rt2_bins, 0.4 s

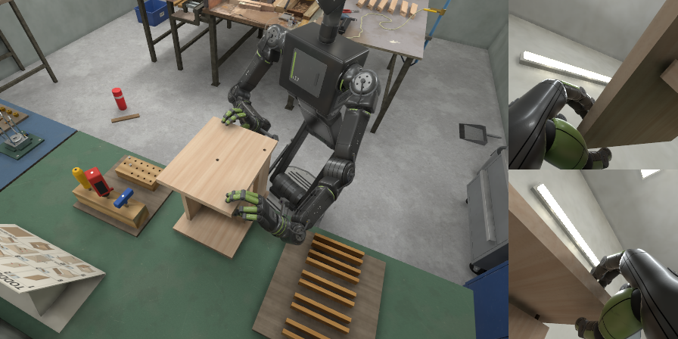R 493 -7 1104, 100 2 3, -3 -3 100, 43, tips 15 18 124, 24 76 125, 6 76 125, -10 40 64, -21 39 58. L 678 244 1104, 72 -70 3, 5 1 -100, 43, tips 15 -18 124, 24 -76 125, 6 -76 125, -10 -41 64, -22 -39 58. Base. Camera 941 582 1778, -46 -45 -77, -74 67 6

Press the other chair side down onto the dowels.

0 128 128 128 128 128 128 142 128 128 128 128 128 128 128 128 128 128 128 129 128 128 128 128 128 130 128 128 128 142 128 128 128 128 128 128 128 128 128 128 128 129 129 128 129 128 128 128
